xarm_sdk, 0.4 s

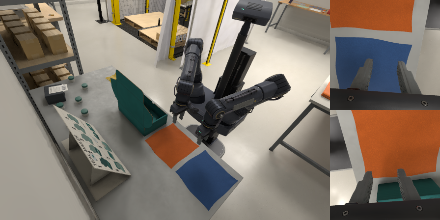R 472 35 167, 0 0 -100, 100 -5 0, 40. L 474 217 168, 0 0 -100, -100 5 0, 40. Base. Camera 1037 440 885, -54 -49 -69, -74 67 10
right.set_servo_cartesian([471.6, 34.8, 167.1, -180.0, 0.3, 87.1])
right.set_gripper_position(312)
left.set_servo_cartesian([474.3, 217.0, 168.1, 180.0, -0.3, -92.9])
left.set_gripper_position(309)
base.move(0.0, 0.0, 0.0)

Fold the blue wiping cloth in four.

right.set_servo_cartesian([471.1, 35.7, 167.2, -180.0, 0.3, 87.1])
left.set_servo_cartesian([473.8, 217.9, 168.1, 180.0, -0.3, -92.9])
base.move(-0.3, 89.3, 0.0)
